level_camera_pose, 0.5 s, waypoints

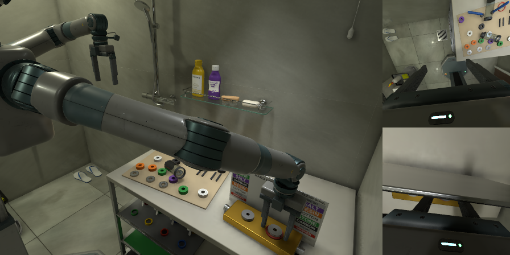R 295 631 546, 0 100 0, 75 0 -66, 69. L -420 233 1082, 0 100 0, 82 0 -57, 128. Base. Camera 678, 0 41 91, 100 -1 0
R574658387500600500575500434069 L395558521500600500582500443128 B500500500

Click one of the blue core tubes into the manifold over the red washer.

R571623392500600500572500430038
